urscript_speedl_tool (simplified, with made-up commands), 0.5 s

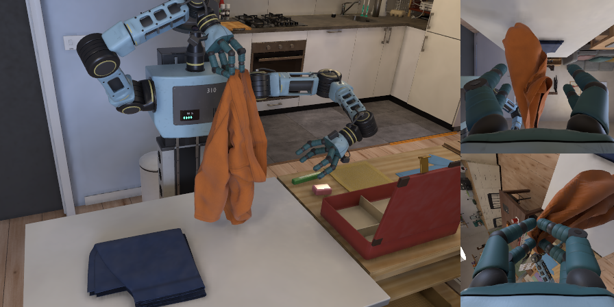R 26 327 1080, 50 71 -50, -50 70 51, 0, tips 19 -8 128, 19 7 127, -19 8 128, -19 -8 128. L 283 636 1146, -80 52 -31, 36 0 -93, 92, tips 19 54 131, 19 -54 131, -19 -54 131, -19 54 131. Base. Camera 1677, 2 47 88, 100 -4 0

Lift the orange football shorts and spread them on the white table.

right: speedl(in_tool([0.007, 0.005, -0.019, 0.00, -0.26, -0.26]), a=5)
right: rq_move(255)
right: set_thumb([0.000, 0.000, 0.000])
right: set_index([0.000, -0.002, -0.002])
right: set_middle([0.000, 0.000, 0.000])
right: set_ring([0.000, 0.000, 0.000])
left: speedl(in_tool([-0.003, -0.019, -0.001, 0.00, -0.15, 0.00]), a=5)
left: rq_move(44)
left: set_thumb([0.000, 0.000, 0.000])
left: set_index([0.000, 0.000, 0.000])
left: set_middle([0.000, 0.000, 0.000])
left: set_ring([0.000, 0.000, 0.000])
set_base([0.000, 0.000, 0.000])
